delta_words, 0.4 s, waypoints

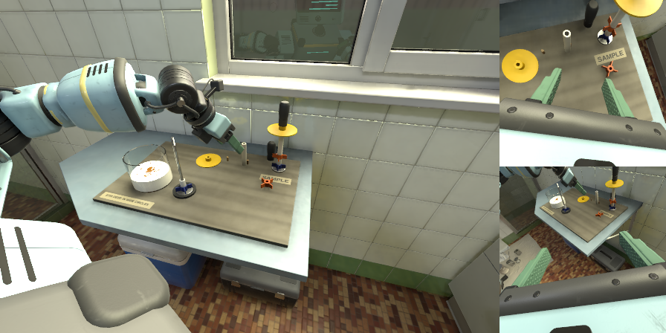R 230 144 90, -53 40 75, 80 -5 59, 110. L -55 282 508, 41 81 41, 71 0 -70, 66. Base. Camera 432, 0 58 82, 100 0 0

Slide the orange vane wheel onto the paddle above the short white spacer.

R right 0 L right 101 down 86 near 17 tipnear 1 cw 6 tipleft 2 B500500500
